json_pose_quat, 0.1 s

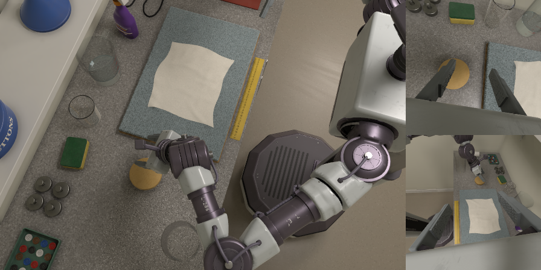R 429 -80 1307, 16 79 -60, 95 4 31, 104. L 588 276 1025, 63 -6 -78, -9 -100 0, 73. Camera 339 498 2045, 10 -30 -95, -95 -31 0
{"right": {"position": [0.429, -0.080, 1.307], "rotation": [0.210, -0.569, -0.689, -0.397], "gripper": 0.104}, "left": {"position": [0.588, 0.276, 1.025], "rotation": [0.014, 0.941, -0.043, 0.335], "gripper": 0.073}}

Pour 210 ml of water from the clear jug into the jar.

{"right": {"position": [0.429, -0.081, 1.306]}, "left": {"position": [0.605, 0.222, 1.035], "rotation": [0.032, 0.930, -0.082, 0.357], "gripper": 0.037}}
